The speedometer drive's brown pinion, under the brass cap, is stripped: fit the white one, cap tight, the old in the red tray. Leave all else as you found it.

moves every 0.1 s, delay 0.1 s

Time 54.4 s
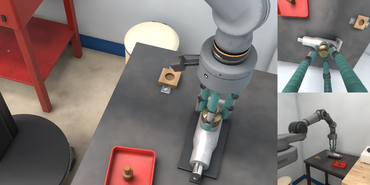C553 R536673369500600501448500586041e487571385

R500500500499555500500
R500500500499555500500
R500500500499554500500
R500500500499554500500
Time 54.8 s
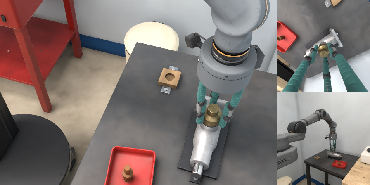C553 R536673369500600501527499596041e488571387

R500500500499555501500
R500500500499555501500
R500500500499554500500
R500500500499554500500
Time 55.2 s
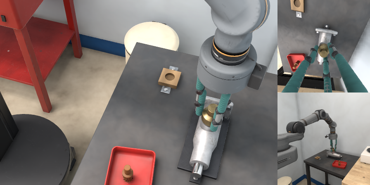C553 R536673369500600500588500547041e488571388

R500500500499555500500
R500500500499555500500
R500500500499554501500
R500500500499554501500
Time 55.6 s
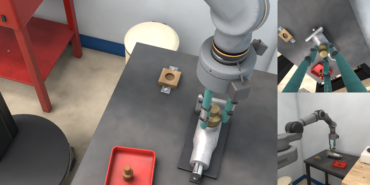C553 R536673369501600500595500469041e488572390

R500500500499555500500
R500500501499555500500
R500500501499555501500
R500500500499554501500
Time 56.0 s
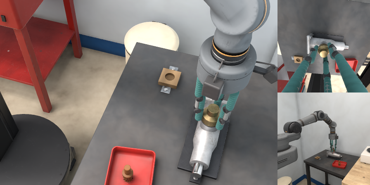C553 R536673369501600500543500410041e488573392

R500500500499554500500
R500500500499551500500
R500500501499533501500
hold
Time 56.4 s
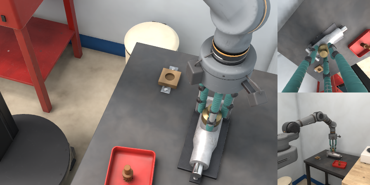C553 R536673369501600500466500406041e488576394

hold
R500500500500500500500
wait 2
R500501501500500500510
hold
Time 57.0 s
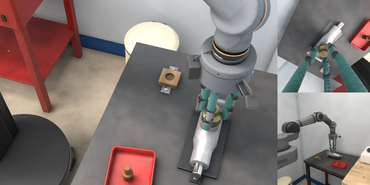C553 R536673369500600500456500410041e488576394

hold
R500500499
R500500499500496500500
R500500499500478500500
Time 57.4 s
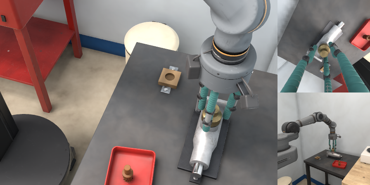C553 R536673370500600500456500410051e488576394

R500500500500458500500
R500499500500447500500
R499500500500445501500
R500500500501446500500
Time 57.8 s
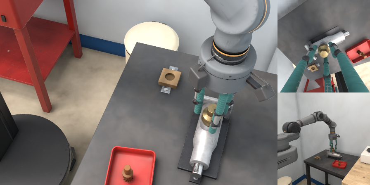C553 R536673370500600500507500400051e488574393

R500500500501446500500
R500500500500446500500
R500500500500445500500
R500500500501446500500
